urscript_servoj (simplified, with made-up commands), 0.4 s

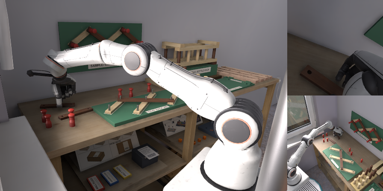R joints -10 60 43 -52 64 46, 905 62 8, 1 -1 -100, 79 -62 2, 22, tips 23 36 154, 24 97 156, 9 62 105, -14 57 94, -30 55 84. Torso joints 371. Base. Camera -72 601 444, 59 -74 -34, -77 -63 3
servoj([-0.1785, 1.0456, 0.7549, -0.9032, 1.1194, 0.7953])
rq_move(214)
set_thumb([0.023, 0.036, 0.154])
set_index([0.024, 0.097, 0.156])
set_middle([0.009, 0.062, 0.105])
set_ring([-0.014, 0.057, 0.094])
set_little([-0.030, 0.055, 0.084])
set_torso([0.371])
set_base([0.000, 0.000, 0.0000])

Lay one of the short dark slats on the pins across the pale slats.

servoj([-0.1785, 1.0546, 0.7719, -0.9060, 1.0932, 0.8222])
set_little([-0.030, 0.056, 0.084])
